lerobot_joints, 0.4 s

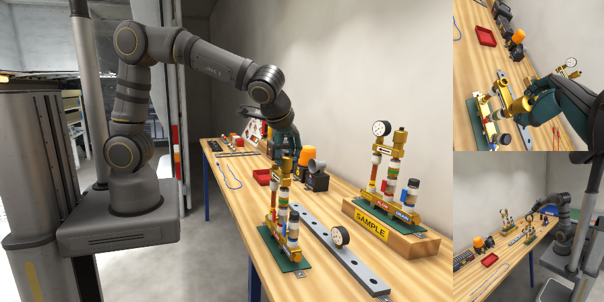R joints 17 5 -11 109 40 52 -78, 459 -106 262, -1 0 -100, 89 46 -1, 40, tips 12 13 104, 20 66 106, 5 65 106. Torso joints 586. Base. Camera 188 -637 447, 20 94 -27, 98 -21 -1
{"j1.pos": 17.1, "j2.pos": 5.2, "j3.pos": -11.5, "j4.pos": 108.6, "j5.pos": 40.5, "j6.pos": 51.8, "j7.pos": -77.6, "grip.pos": 49, "thumb_x.pos": 12.3, "thumb_y.pos": 13.0, "thumb_z.pos": 104.3, "index_x.pos": 19.6, "index_y.pos": 65.5, "index_z.pos": 105.6, "middle_x.pos": 5.1, "middle_y.pos": 65.5, "middle_z.pos": 105.6, "t1.pos": 585.7, "forward.pos": 0.0, "left.pos": 0.0, "turn_left.pos": 0.0}

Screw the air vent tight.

{"j1.pos": 22.6, "j2.pos": 26.8, "j3.pos": -7.2, "j4.pos": 79.6, "j5.pos": 36.6, "j6.pos": 90.6, "j7.pos": -118.8, "grip.pos": 50, "thumb_x.pos": 12.4, "thumb_y.pos": 12.7, "thumb_z.pos": 104.3, "index_x.pos": 19.6, "index_y.pos": 65.6, "index_z.pos": 105.6, "middle_x.pos": 5.1, "middle_y.pos": 66.2, "middle_z.pos": 105.5, "t1.pos": 585.7, "forward.pos": 0.0, "left.pos": -0.1, "turn_left.pos": 0.0}
